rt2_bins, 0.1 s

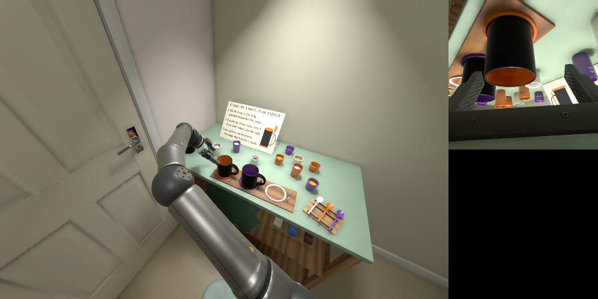R 636 179 131, 12 -60 -79, 98 20 0, 105. Camera 18 148 668, 78 -2 -63, -3 -100 0

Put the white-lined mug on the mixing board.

0 133 133 128 141 132 123 0
